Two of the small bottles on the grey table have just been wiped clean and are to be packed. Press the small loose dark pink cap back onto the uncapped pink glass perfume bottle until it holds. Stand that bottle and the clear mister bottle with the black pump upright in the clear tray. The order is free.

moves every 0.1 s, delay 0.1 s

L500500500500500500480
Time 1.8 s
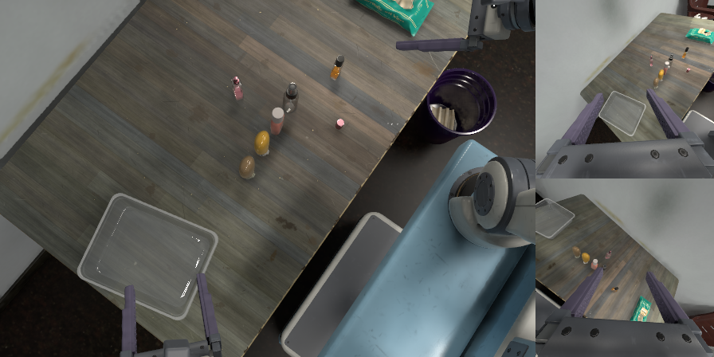C580 R550657340431567529509468594080e588580257 L467658244476565572597517517080e545579198

L504505507499501500500
L509514519498504500500
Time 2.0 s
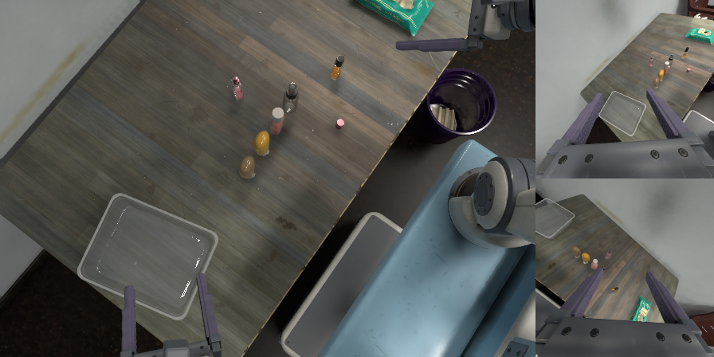C580 R550657340431567529509468594080e588580257 L467658244476565572597517517065e545579198

L516524533496506499500
L521533545494509499500
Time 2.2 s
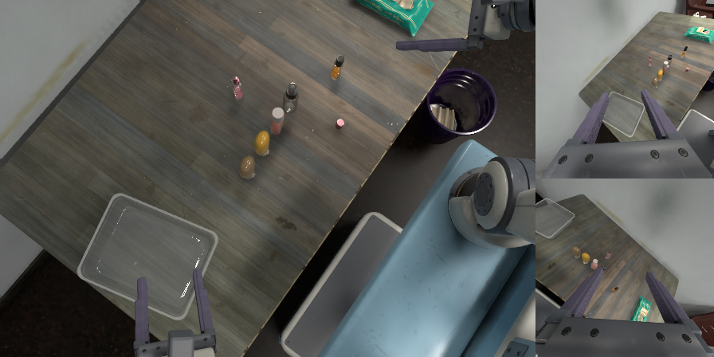C580 R550657340431567529509468594080e588580257 L469662248479567571598517513060e544579197

L525538551493510499500
L527541555493511499500
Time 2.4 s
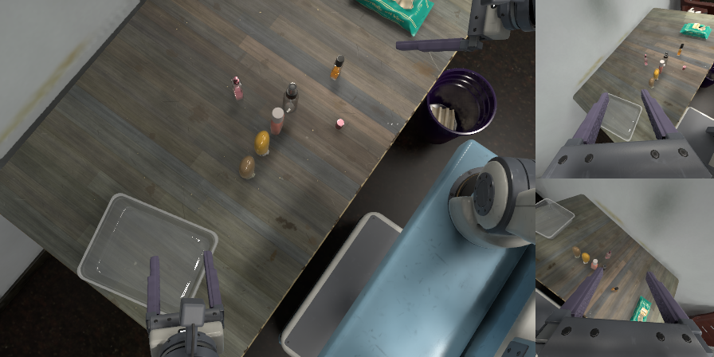C580 R550657340431567529509468594080e588580257 L473668256483570570598516507060e540579197

L527541555493511499500
L528542556493511498500
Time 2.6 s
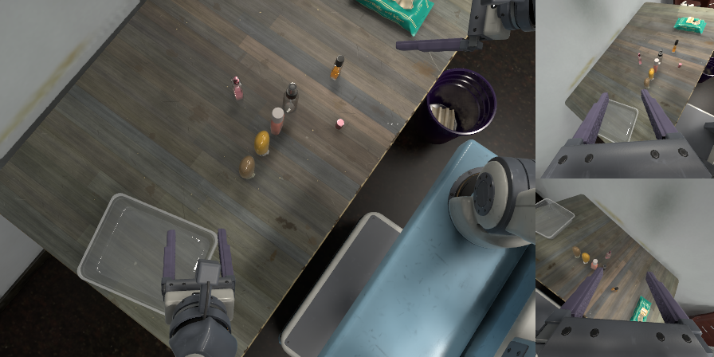C580 R550657340431567529509468594080e588580257 L476673263487572568599516502060e537579197

L528542556493511498500
L528542556493510498500
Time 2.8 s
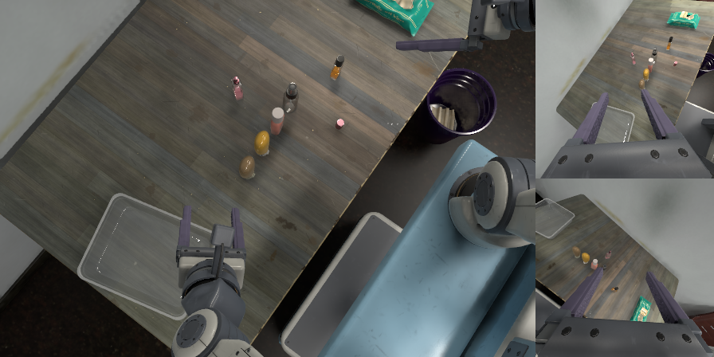C580 R550657340431567529509468594080e588580257 L480680272492575566599515496060e530579201

L527541556494510499500
L527541556494511499500
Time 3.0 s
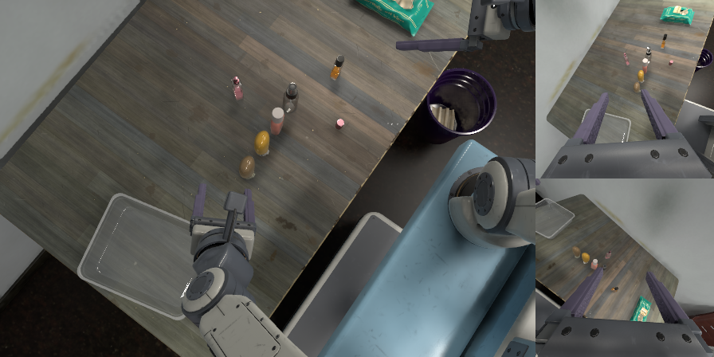C580 R550657340431567529509468594080e588580257 L486688283497578563598514488060e521581212

L527541556494511499500
L527541556493511499500
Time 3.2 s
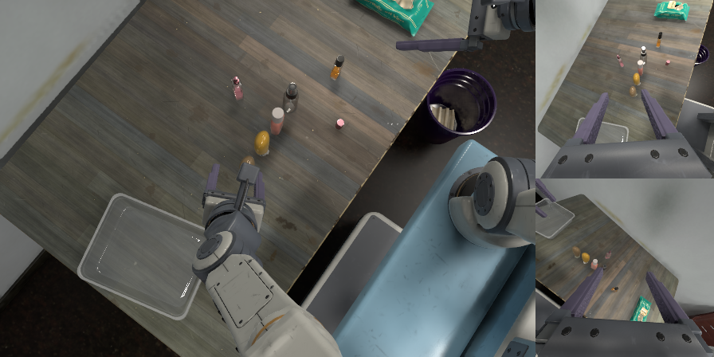C580 R550657340431567529509468594080e588580257 L490695292501580560597512481060e516584221

L527541556493511499500
L527541556493511499500
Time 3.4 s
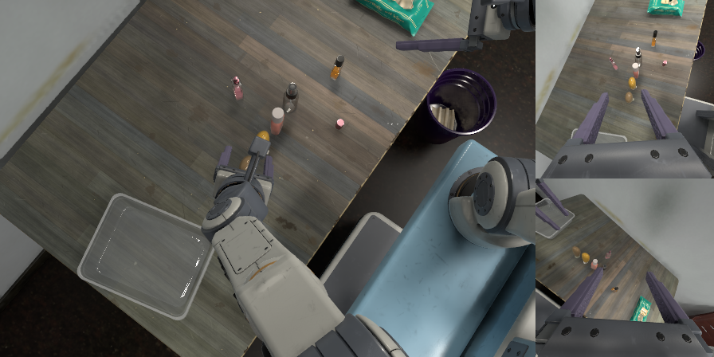C580 R550657340431567529509468594080e588580257 L495701301505583556596511475060e514588231

L526541556494511498500
L526541556494511498500
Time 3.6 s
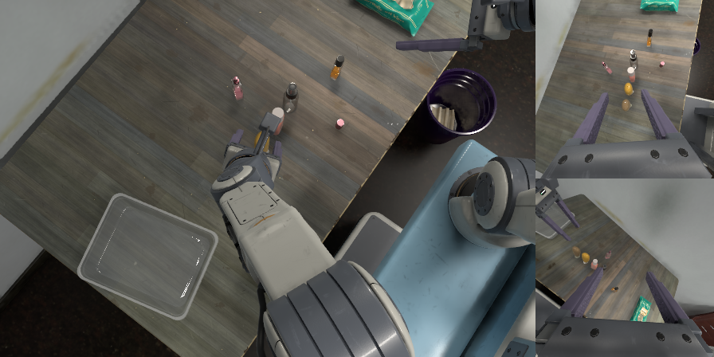C580 R550657340431567529509468594080e588580257 L498707308508584553595510470060e513591236

L526541556494511498500
L526541556493510499500
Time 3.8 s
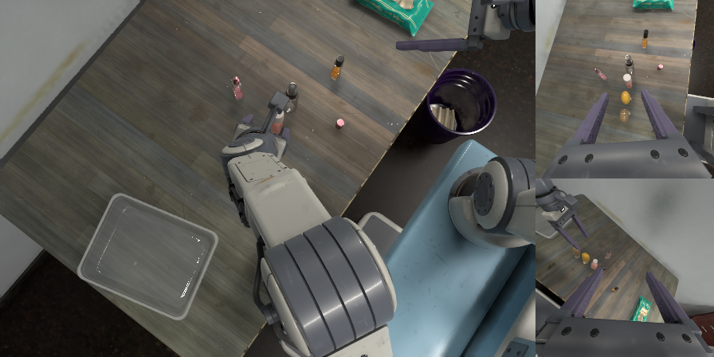C580 R550657340431567529509468594080e588580257 L503715319514587548592507462060e512600249

L526540556493510499500
L525540556493510499500
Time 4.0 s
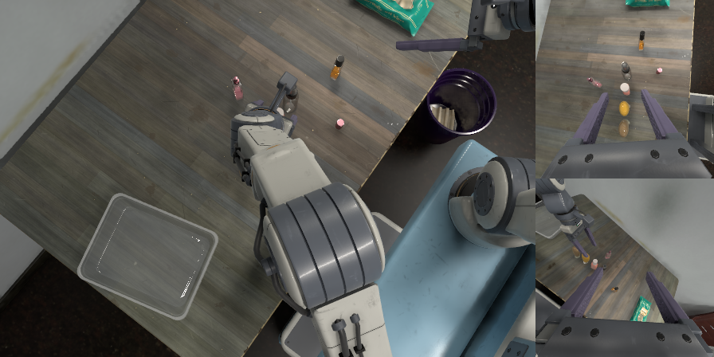C580 R550657340431567529509468594080e588580257 L508722328517588544590504457060e513608257

L523537551494510499500
L519532543495508499500
